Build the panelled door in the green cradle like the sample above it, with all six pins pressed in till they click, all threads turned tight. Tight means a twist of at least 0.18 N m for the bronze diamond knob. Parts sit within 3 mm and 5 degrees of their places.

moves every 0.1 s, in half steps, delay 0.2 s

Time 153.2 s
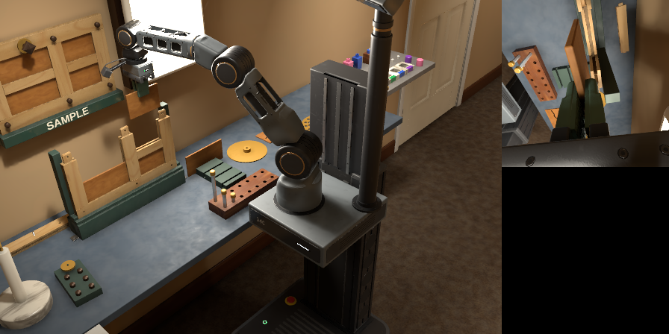C534 R404691639500600500429500570005e480656604

hold
hold
R500504500
R500514500
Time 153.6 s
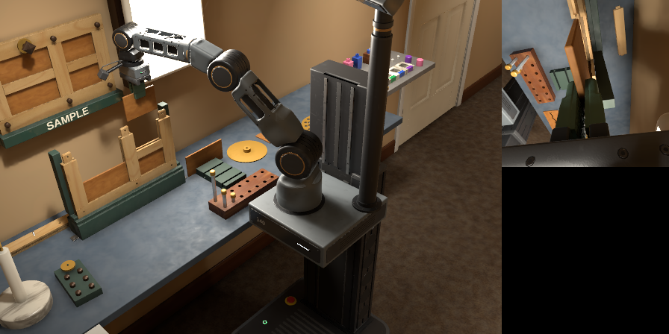C534 R403692639500600500429500570005e479657605

R502538500
R502556500
R500552500
R500534500
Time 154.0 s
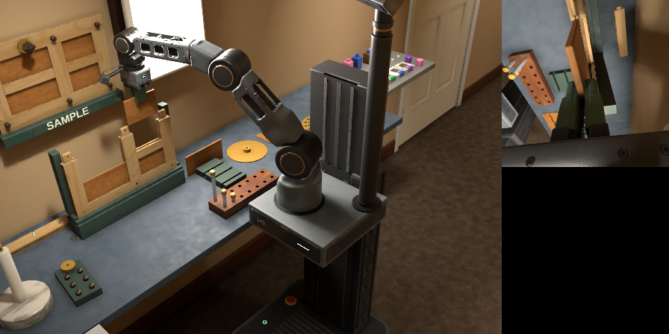C534 R403698639501600500429500570005e479656605

R500516500
hold
hold
R500528498
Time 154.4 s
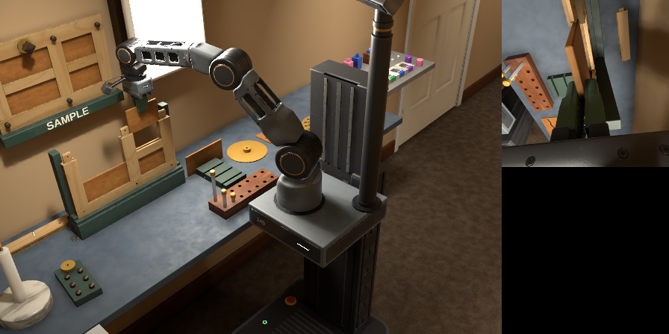C534 R403704639500600500429500570005e480656604

R500556498
R502570498
R502564500
R502544500
